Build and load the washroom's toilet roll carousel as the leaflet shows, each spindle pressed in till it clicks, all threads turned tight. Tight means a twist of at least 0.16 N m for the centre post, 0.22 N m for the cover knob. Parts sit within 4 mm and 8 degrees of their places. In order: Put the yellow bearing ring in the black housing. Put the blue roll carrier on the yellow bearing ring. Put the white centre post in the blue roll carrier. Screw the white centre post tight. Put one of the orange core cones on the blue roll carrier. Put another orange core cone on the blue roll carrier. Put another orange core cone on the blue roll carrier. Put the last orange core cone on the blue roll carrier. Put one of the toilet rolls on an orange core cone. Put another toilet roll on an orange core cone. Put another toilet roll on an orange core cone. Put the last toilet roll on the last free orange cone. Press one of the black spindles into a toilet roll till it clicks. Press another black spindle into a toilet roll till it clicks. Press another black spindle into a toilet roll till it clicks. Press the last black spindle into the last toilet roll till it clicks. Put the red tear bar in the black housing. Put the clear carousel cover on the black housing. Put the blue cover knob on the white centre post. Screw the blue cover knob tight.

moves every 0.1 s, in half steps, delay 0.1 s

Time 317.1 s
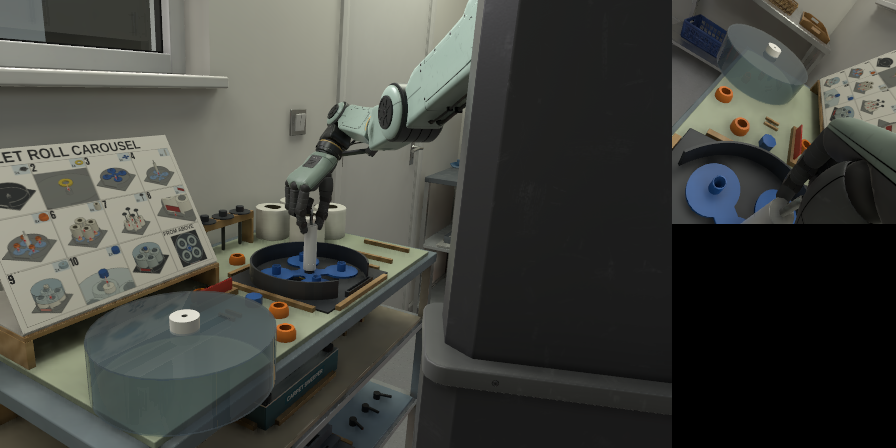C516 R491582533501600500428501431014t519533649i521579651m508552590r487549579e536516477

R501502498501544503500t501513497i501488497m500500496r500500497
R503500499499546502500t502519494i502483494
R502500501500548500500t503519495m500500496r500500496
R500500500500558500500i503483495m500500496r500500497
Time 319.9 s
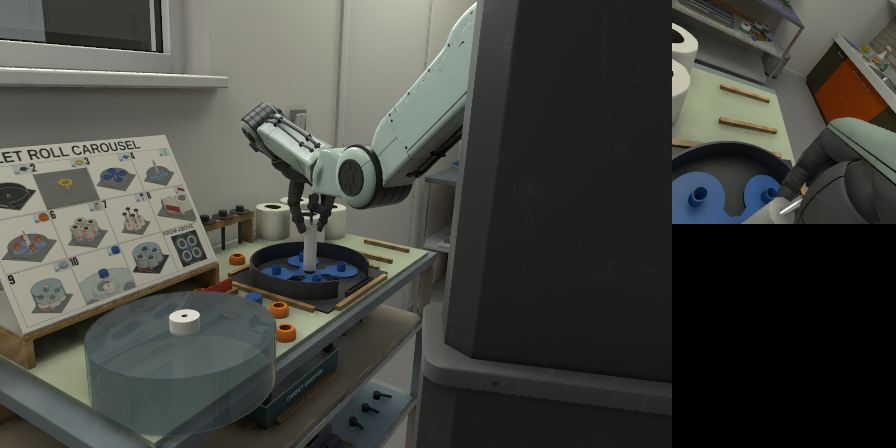C516 R491583533500600501592500540012t519535648i521578650m508554575r487551567e518537449

Rt504513497i501487496r500501500
Rt504508499i500492498
hold
hold
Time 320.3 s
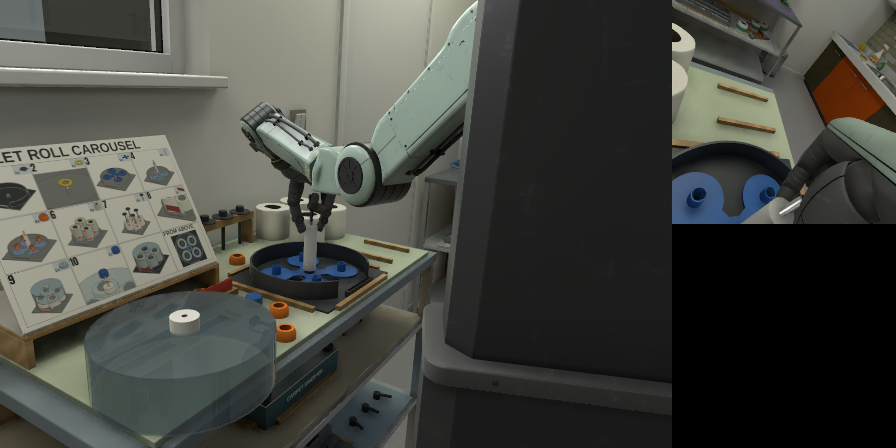C516 R491583533500600500592500540013t520534649i520578650m508554575r487552567e518536450

R500502500
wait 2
Rt502508498i501493498
Rt500503499i500497499
Rt500499500i500501500
hold
Rt500499500i500501500
R500500500t500499500
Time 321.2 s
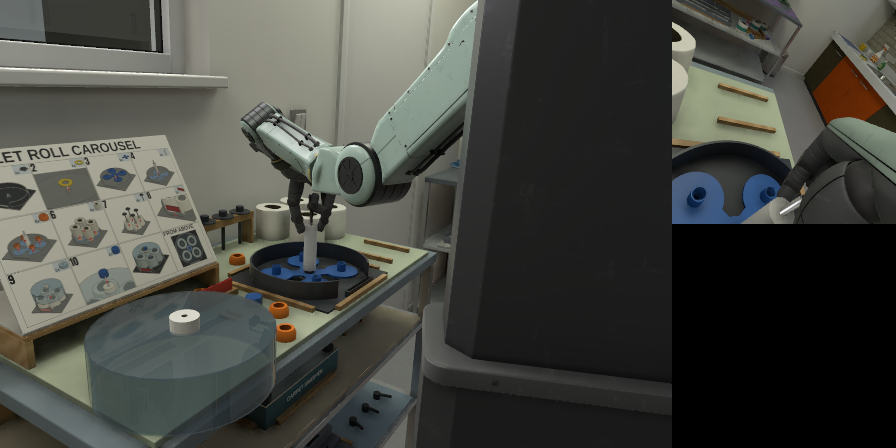C516 R491583533500600500592500540016t520532649i520580650m508554575r487552567e518536450

Rt500497500i499503500
hold
Ri500501500m500499503r500499502
Rm500498508r500498506
Rm500498509r500499506
Rt500501500m500500509r500499507
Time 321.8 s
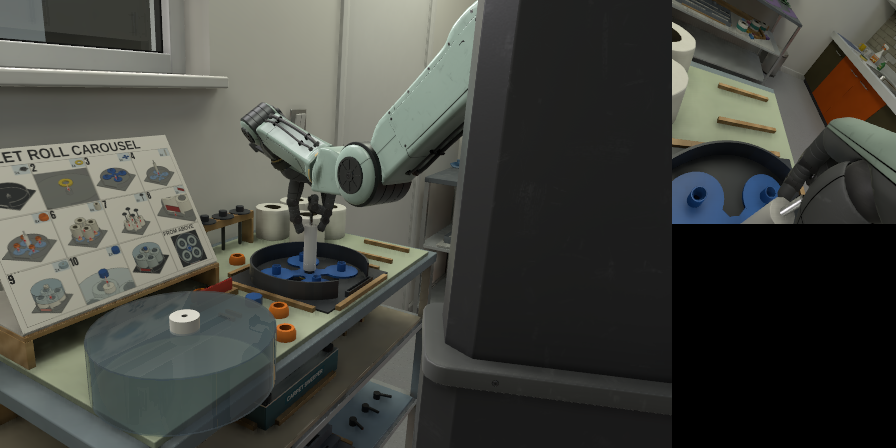C516 R491583533500600500592500540018t520530649i520582650m508552582r487550573e518536450

R500502500500496500500m500501506r500499506
R499502502500470500500m500500504r500498504
R499502502500440500500m500500503r500499502
R502500501500426500500
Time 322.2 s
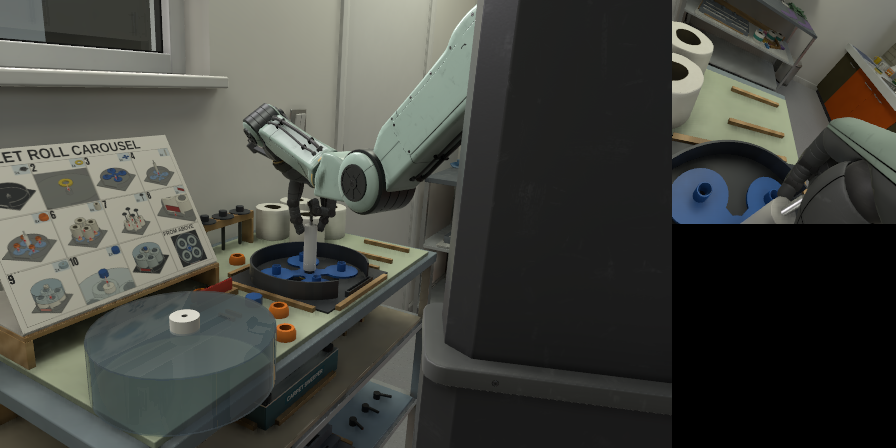C516 R491583533500600500580500560018t520531649i520582650m508552588r487549578e522542445

R502500501500422500500
R500500500500422500500m499501501
R500500500502424501500
R500500500502426501500m499501500
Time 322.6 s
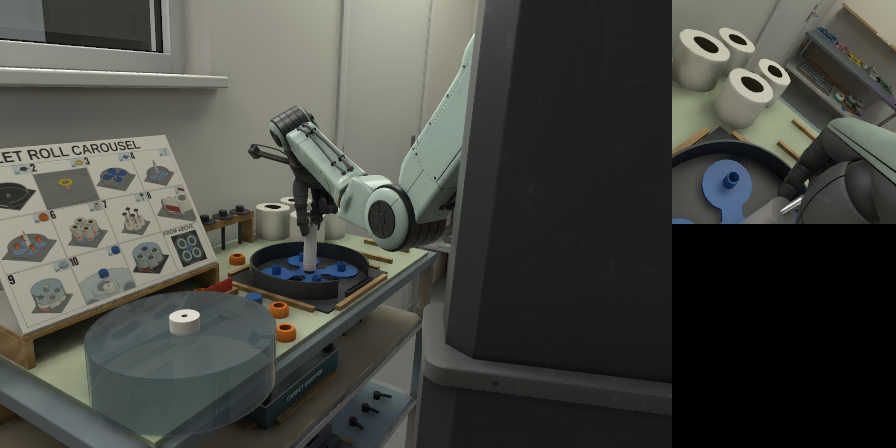C516 R491583533500600500532500595018t520531649i520582650m508552590r487549578e533552435

R500500500500428500500
R502500501500430500500m500500499
R502502501499432502500
R500502500499432502500m501500499
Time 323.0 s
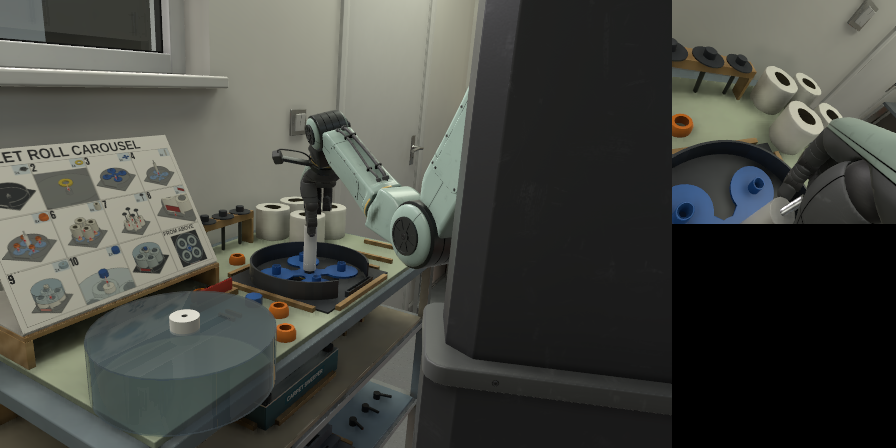C516 R491583533500600500478500598018t520531649i520582650m507553589r487549578e541555433

R500500500500432500500
R500500500500432500500
R500500500500434500500
R500500500500432500500m500500499
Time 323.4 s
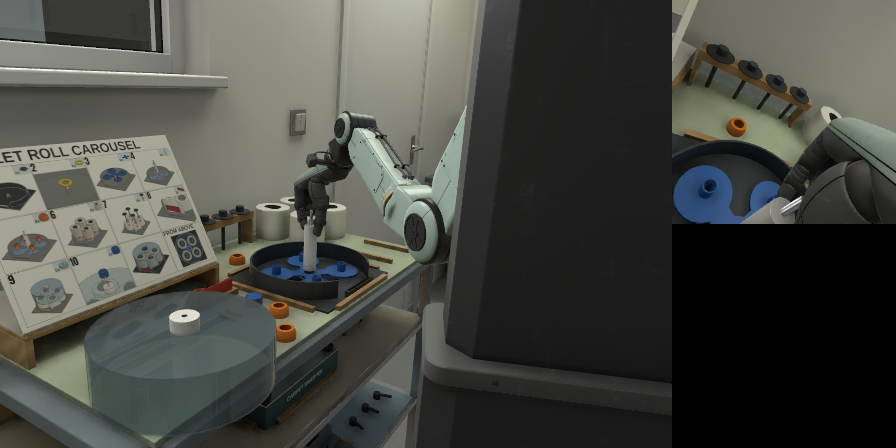C516 R491583533501600501432500573018t520531649i520582650m508553588r487549578e545554438

R500500500499428502500
R500500500497426501500
R500500500498424499500
R500500500500424500500m499499500
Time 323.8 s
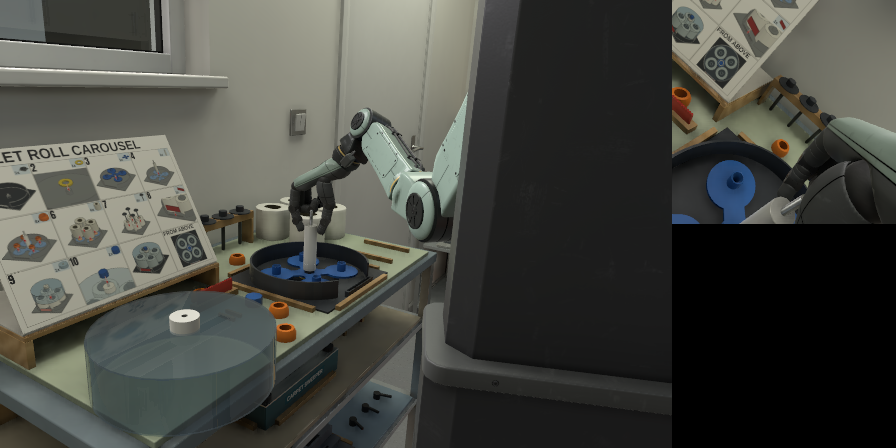C516 R491583533500600500403500525018t520531649i520582650m508553587r487549578e546547450

R500498500500424500500
R500498500500428500500
R500500500500432500500
R501500498498438499500m500500501
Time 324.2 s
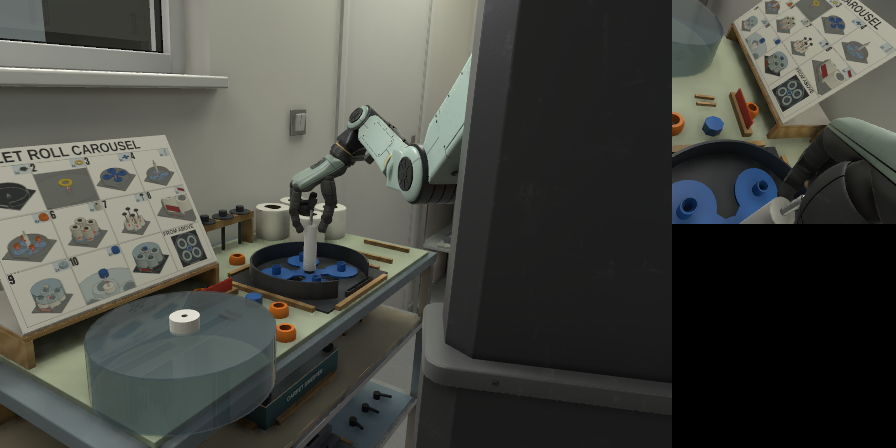C516 R491583533500600501405500469017t520531649i520582650m507552587r487549578e542534465

R501498498498448499500
R500498500500456500500
R500500500501458498500
R500500500501458498500
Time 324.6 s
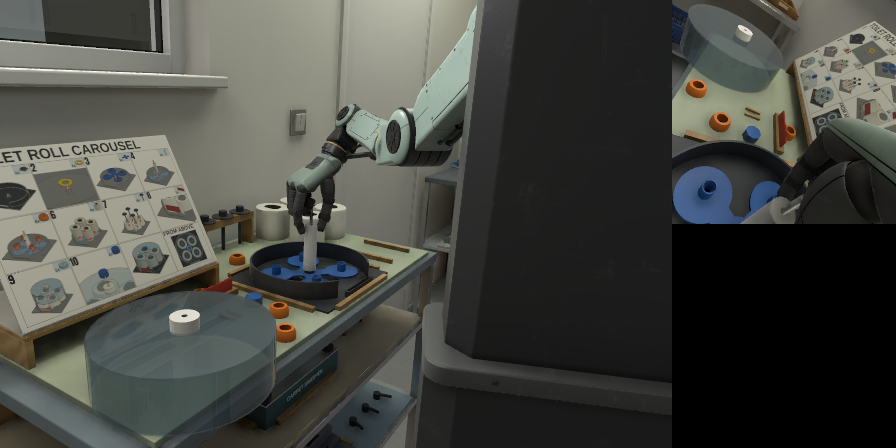C516 R491583533500600500420500440017t520531649i520582650m508552588r487549578e539524472

R500498500500470500500m501501500
R500498500500488500500
hold
hold
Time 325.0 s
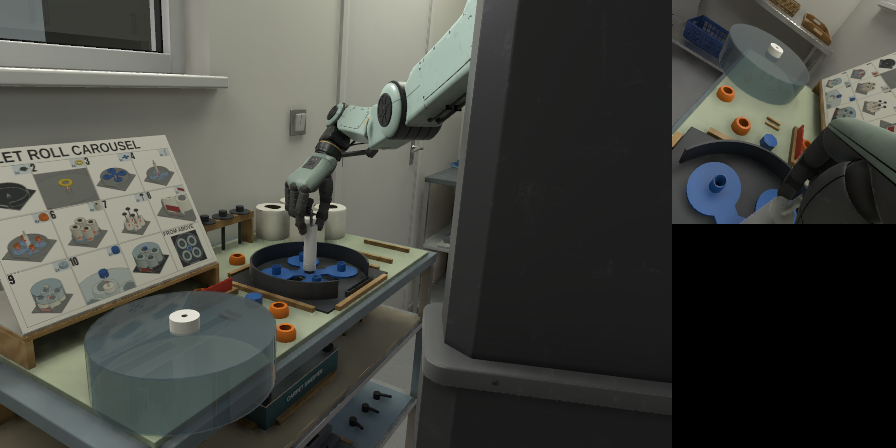C516 R491583533500600500432500426018t520531649i520582650m509553588r487549578e535513478

Rm499500500
hold
hold
R501502498
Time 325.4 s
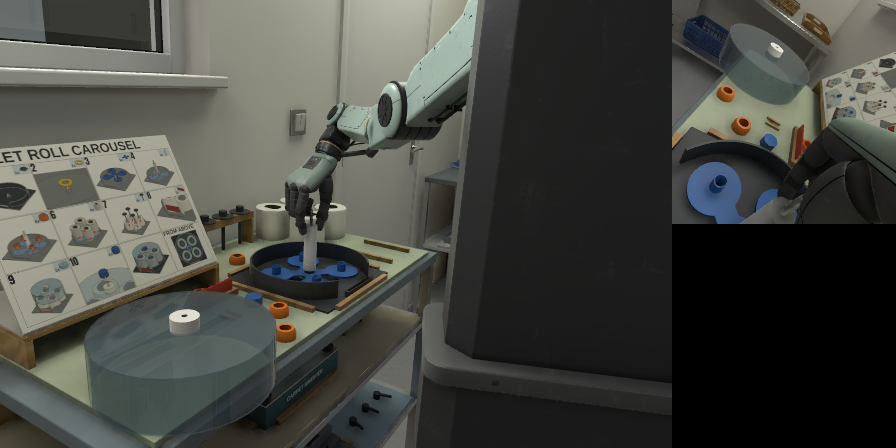C516 R491583533500600500432500426018t520531649i520582650m508553588r487549578e535513478

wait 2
Rt500501500i500499500m500500501r500500501
R500498500t499505500i500495500
R500498500500504500500t499506500i500494500r500500501
R500500500500520500500t500502500i501494500m500500501
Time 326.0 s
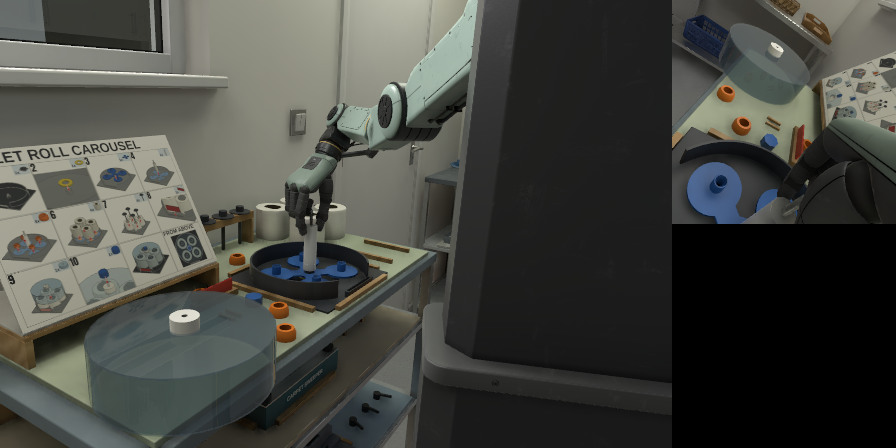C516 R491583533500600500432500427015t520533649i520579650m508553589r487549579e535514478

R500500500500536500500t500505499i500496499
R501500498500542500500t501512497i501490497m500500498r500500498
R503500499502544501500t502518495i502484495m500500496r500500496
R500500500501548503500t503519494i503482494
